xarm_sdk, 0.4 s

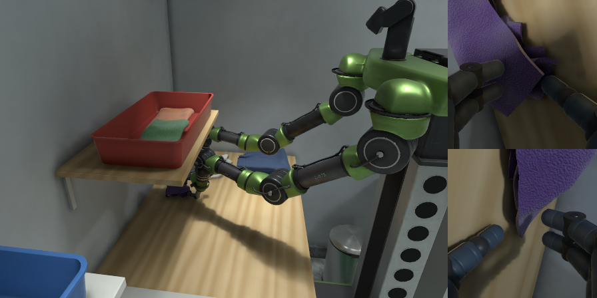R 793 -367 35, 67 39 -63, 55 31 78, 35, tips 0 -26 146, 12 26 147, -12 26 147. L 729 -183 44, 62 -44 -65, -52 38 -76, 35, tips 0 27 146, 12 -25 147, -12 -25 147. Base. Camera 399 963 806, 12 -90 -43, -99 -14 0
right.set_servo_cartesian([792.8, -366.6, 35.1, 129.0, -0.2, 120.0])
right.set_gripper_position(233)
right.move_thumb(0.0, -26.1, 145.6)
right.move_index(11.5, 25.5, 146.6)
right.move_middle(-11.5, 25.7, 146.7)
left.set_servo_cartesian([728.8, -183.3, 44.1, -130.3, 0.2, -125.9])
left.set_gripper_position(234)
left.move_thumb(0.0, 26.7, 145.6)
left.move_index(11.5, -24.9, 146.8)
left.move_middle(-11.5, -25.2, 146.7)
base.move(0.0, 0.0, 0.0)

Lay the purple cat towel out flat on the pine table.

right.set_servo_cartesian([808.0, -349.8, 34.4, 129.2, 0.2, 122.5])
right.move_thumb(0.0, -26.3, 145.7)
right.move_index(11.5, 25.0, 147.1)
right.move_middle(-11.5, 25.2, 147.2)
left.set_servo_cartesian([735.9, -188.4, 44.9, -130.3, 0.2, -125.9])
left.move_thumb(0.0, 26.6, 146.0)
left.move_index(11.5, -25.2, 146.9)
left.move_middle(-11.5, -25.7, 147.1)
base.move(0.1, -0.1, 0.0)
